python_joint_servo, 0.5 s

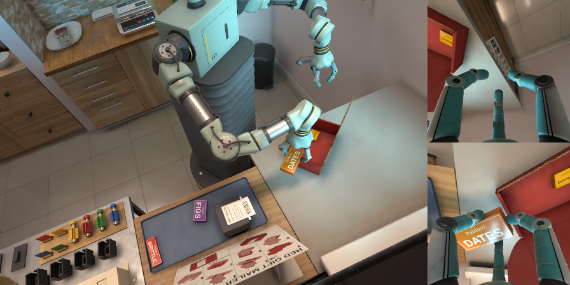R joints 62 23 -70 90 105 -120 65, 515 -104 915, -1 0 -100, 81 59 0, 49, tips 0 -38 146, 20 11 143, -31 18 146. L joints 57 57 -67 123 96 -108 67, 444 278 956, 21 0 -98, -86 48 -18, 42, tips 0 29 146, 25 -15 147, -25 -15 147. Torso joints 461. Base. Camera 672 -642 1802, -44 37 -82, 79 59 -16
right.servo_j([1.082, 0.402, -1.225, 1.569, 1.836, -2.096, 1.141])
right.gripper.move(0.049)
right.move_thumb(0.000, -0.038, 0.146)
right.move_index(0.020, 0.011, 0.143)
right.move_middle(-0.031, 0.018, 0.146)
left.servo_j([1.001, 0.997, -1.177, 2.143, 1.681, -1.876, 1.163])
left.gripper.move(0.042)
left.move_thumb(0.000, 0.029, 0.146)
left.move_index(0.025, -0.015, 0.147)
left.move_middle(-0.025, -0.015, 0.147)
torso.move(0.461)
base.move(0.000, 0.000, 0.000)

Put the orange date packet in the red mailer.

right.servo_j([1.092, 0.006, -1.255, 1.072, 1.629, -1.933, 1.137])
right.gripper.move(0.034)
right.move_thumb(-0.001, -0.018, 0.140)
right.move_index(0.018, 0.010, 0.142)
right.move_middle(-0.013, -0.004, 0.136)
left.servo_j([1.001, 0.996, -1.178, 2.145, 1.680, -1.877, 1.165])
left.move_middle(-0.025, -0.014, 0.146)
